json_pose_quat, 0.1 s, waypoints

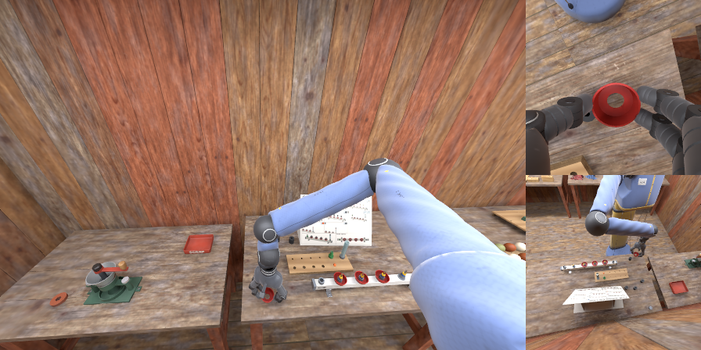R 520 -134 83, 0 0 -100, 57 82 0, 48, tips 0 -34 176, 15 36 178, -15 36 178. Base. Camera 146 -25 881, 85 -20 -50, -23 -97 0
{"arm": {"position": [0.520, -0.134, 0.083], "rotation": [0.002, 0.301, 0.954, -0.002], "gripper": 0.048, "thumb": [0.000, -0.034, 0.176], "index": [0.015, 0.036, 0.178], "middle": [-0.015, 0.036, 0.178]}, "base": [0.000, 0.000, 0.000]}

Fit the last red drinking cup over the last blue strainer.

{"arm": {"position": [0.510, -0.211, 0.125], "rotation": [0.001, 0.300, 0.954, -0.005], "gripper": 0.033, "thumb": [0.000, -0.031, 0.175], "index": [0.015, 0.034, 0.177], "middle": [-0.015, 0.034, 0.178]}, "base": [0.000, 0.000, 0.001]}
